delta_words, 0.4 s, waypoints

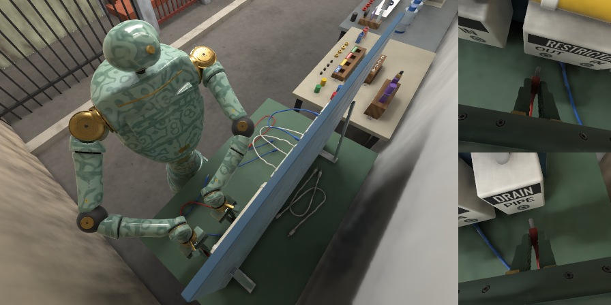R -159 999 99, 38 87 -31, -64 1 -77, 12. L -43 1000 237, 34 90 -27, -63 1 -77, 13. Base. Camera 1859, -5 86 51, 100 6 0

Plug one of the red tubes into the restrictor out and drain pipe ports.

R right 23 down 3 near 8 tipaway 0 close 12 L right 15 down 3 near 19 tipaway 0 close 12 B500500500
